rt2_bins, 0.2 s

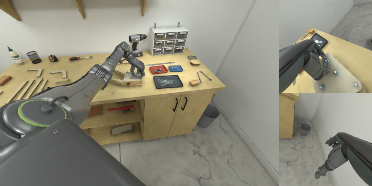R 687 -494 975, 0 0 -100, 100 0 0, 114, tips 18 -13 147, 25 124 148, 5 125 149, -15 125 145, -33 123 122. L 741 517 960, 0 1 -100, -41 91 1, 0, tips 20 -42 128, 22 -65 130, 8 -53 75, -12 -50 68, -26 -49 61. Camera 122 50 1545, 58 42 -70, 59 -81 0

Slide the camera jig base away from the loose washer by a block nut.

0 128 127 128 128 128 128 0 128 128 128 128 128 128 128 128 128 128 128 128 128 128 128 131 115 128 128 128 128 254 128 128 128 128 128 128 128 128 128 128 128 128 128 128 128
